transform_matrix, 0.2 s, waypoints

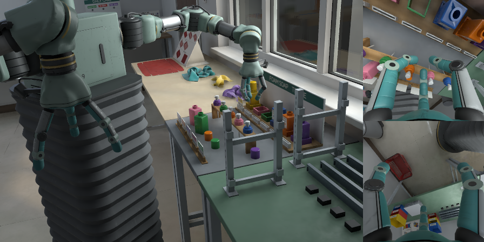R 437 -284 334, 0 0 -100, 0 100 0, 142, tips 0 -82 147, 71 41 147, -71 41 147. L 299 603 142, 0 -1 -100, 95 32 0, 28, tips 0 22 147, 19 -10 147, -19 -11 147. Base. Camera 1024 -613 620, -63 68 -37, 76 65 -9
right matrix: -1.000 0.000 -0.003 0.437 0.000 1.000 0.001 -0.284 0.003 0.001 -1.000 0.334; gripper: 0.142; thumb: 0.000 -0.082 0.147; index: 0.071 0.041 0.147; middle: -0.071 0.041 0.147
left matrix: -0.319 0.948 0.002 0.299 0.948 0.319 -0.005 0.603 -0.006 0.000 -1.000 0.142; gripper: 0.028; thumb: 0.000 0.022 0.147; index: 0.019 -0.010 0.147; middle: -0.019 -0.011 0.147
base: 0.000 0.000 0.000

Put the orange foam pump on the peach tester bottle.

right matrix: -1.000 0.000 -0.002 0.437 0.000 1.000 0.001 -0.284 0.002 0.001 -1.000 0.334
left matrix: -0.778 0.628 0.003 0.277 0.628 0.778 -0.005 0.582 -0.005 -0.002 -1.000 0.139; index: 0.020 -0.011 0.147; middle: -0.018 -0.010 0.147
